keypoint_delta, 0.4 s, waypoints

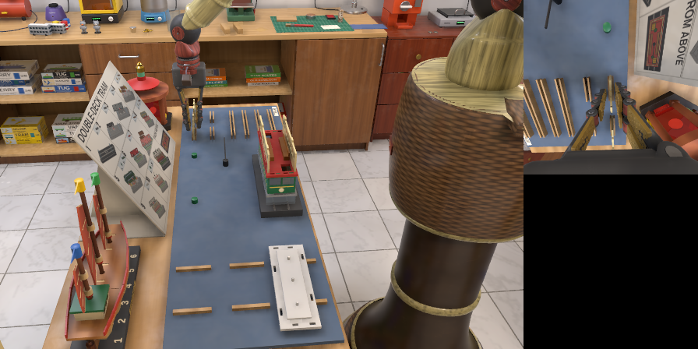R -199 653 1256, 1 100 0, -99 1 -10, 18. Base. Camera 711, 1 56 83, 100 -1 0

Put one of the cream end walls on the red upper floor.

R501499500482501498517501501 B501500500
